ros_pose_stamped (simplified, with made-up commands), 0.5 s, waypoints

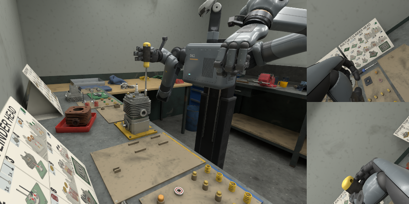R 515 -20 371, 57 82 1, 82 -57 3, 25, tips 17 25 123, 25 66 125, 6 66 125, -14 64 121. L 539 374 318, 0 0 -100, -100 0 0, 6, tips 17 -30 108, 25 -62 109, 6 -44 75, -13 -40 66. Base. Camera 977 584 379, -62 -73 -29, -77 64 4
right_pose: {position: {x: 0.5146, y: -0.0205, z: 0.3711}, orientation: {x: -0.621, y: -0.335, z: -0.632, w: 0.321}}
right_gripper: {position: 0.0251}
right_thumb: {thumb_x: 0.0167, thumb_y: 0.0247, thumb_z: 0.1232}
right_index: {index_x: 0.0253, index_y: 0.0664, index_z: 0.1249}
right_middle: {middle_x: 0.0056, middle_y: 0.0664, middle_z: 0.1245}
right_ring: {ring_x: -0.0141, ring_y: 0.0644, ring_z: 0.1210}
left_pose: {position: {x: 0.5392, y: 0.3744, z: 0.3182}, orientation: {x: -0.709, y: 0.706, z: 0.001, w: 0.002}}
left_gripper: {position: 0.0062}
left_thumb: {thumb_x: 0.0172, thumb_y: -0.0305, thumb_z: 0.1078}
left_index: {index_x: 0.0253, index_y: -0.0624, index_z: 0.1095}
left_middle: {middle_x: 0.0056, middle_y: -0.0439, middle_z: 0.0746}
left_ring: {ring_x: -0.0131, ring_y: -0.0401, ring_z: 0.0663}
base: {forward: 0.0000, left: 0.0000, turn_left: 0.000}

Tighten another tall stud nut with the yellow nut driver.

right_pose: {position: {x: 0.5134, y: -0.0187, z: 0.3710}, orientation: {x: -0.661, y: -0.239, z: -0.674, w: 0.226}}
right_gripper: {position: 0.0104}
right_thumb: {thumb_x: 0.0223, thumb_y: 0.0699, thumb_z: 0.1022}
right_index: {index_x: 0.0232, index_y: 0.0390, index_z: 0.1135}
right_middle: {middle_x: 0.0056, middle_y: 0.0524, middle_z: 0.1190}
right_ring: {ring_x: -0.0141, ring_y: 0.0571, ring_z: 0.1187}
left_pose: {position: {x: 0.5392, y: 0.3746, z: 0.3177}, orientation: {x: -0.709, y: 0.705, z: 0.001, w: 0.002}}
left_gripper: {position: 0.0059}
left_thumb: {thumb_x: 0.0173, thumb_y: -0.0305, thumb_z: 0.1078}
left_index: {index_x: 0.0249, index_y: -0.0616, index_z: 0.1094}
left_middle: {middle_x: 0.0056, middle_y: -0.0433, middle_z: 0.0745}
left_ring: {ring_x: -0.0133, ring_y: -0.0401, ring_z: 0.0657}
base: {forward: 0.0001, left: 0.0001, turn_left: 0.000}
